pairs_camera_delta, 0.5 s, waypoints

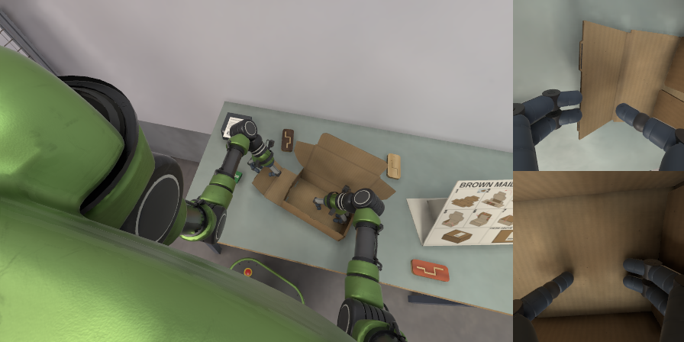R 286 170 944, 0 46 89, 84 48 -25, 59, tips 0 -39 137, 12 37 138, -12 37 138. L 35 8 979, 9 51 85, 84 42 -35, 37, tips 0 28 129, 12 -26 131, -12 -26 130. Base. Camera 926, 0 -46 -89

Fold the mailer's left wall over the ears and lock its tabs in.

R: position x=+0 y=+5 z=+9 rotation rx=-0.2 ry=+0.0 rz=+0.0 grip=+5 thumb thumb_x=+0 thumb_y=-5 thumb_z=+1 index index_x=+0 index_y=+0 index_z=+1 middle middle_x=+0 middle_y=+1 middle_z=+2 | L: position x=-5 y=+6 z=+20 rotation rx=+0.1 ry=-0.2 rz=+0.1 grip=+2 thumb thumb_x=+0 thumb_y=+1 thumb_z=+0 index index_x=+0 index_y=-1 index_z=+0 middle middle_x=+0 middle_y=-2 middle_z=+0 | base forward=+0 left=+0 turn_left=+0.0
